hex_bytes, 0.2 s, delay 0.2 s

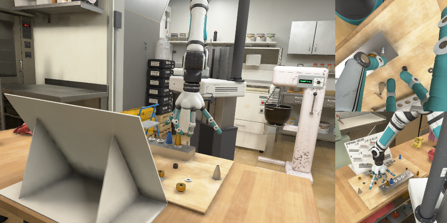R 87 235 840, -2 100 1, -45 0 -89, 36, tips 0 -26 147, 109 -36 132, 15 21 146, -16 21 146, -104 -34 137. Base. Camera 361, 1 19 98, 100 -6 0

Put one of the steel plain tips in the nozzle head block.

9E490F86E800800800C43800800800800800800800800800800800800800800800800800800
